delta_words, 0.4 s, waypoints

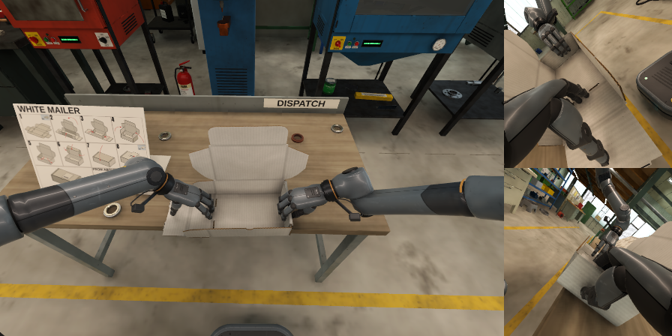R 116 630 333, -37 93 -2, -92 -37 -8, 7, tips 16 38 121, 25 62 124, 6 62 124, -14 61 121. L -196 643 350, -7 100 1, -100 -7 -2, 96, tips 17 13 122, 29 -106 123, 6 -107 125, -18 -107 121. Base. Head 0 50. Camera 1466, 0 77 64, 100 0 0

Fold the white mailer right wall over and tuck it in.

R left 2 down 4 away 1 tipaway 2 tipright 16 close 6t502515495i499484493m500494497r500494498 L left 2 down 5 tipleft 1t500500500i500500500m500496500r500501500 B500500500
